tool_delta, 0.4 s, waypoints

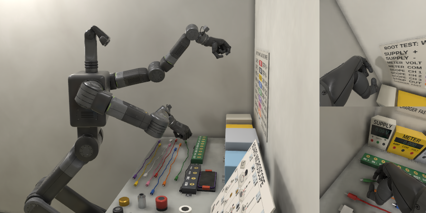R 110 556 1661, 6 91 41, 97 5 -24, 8, tips 18 31 106, 18 63 107, 6 44 74, -10 40 66, -22 39 60. L 345 85 1579, 40 91 -13, -85 32 -41, 8, tips 17 -30 106, 18 -64 108, 7 -44 75, -10 -40 66, -21 -39 60. Base. Camera 1339, -1 21 98, 100 5 0

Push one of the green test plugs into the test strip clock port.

R492507499497500499501t500500500i500500500m500500500r500500500l501500499 L501500501t500500500i500500500m500500500r501500500l500500500 B500500500
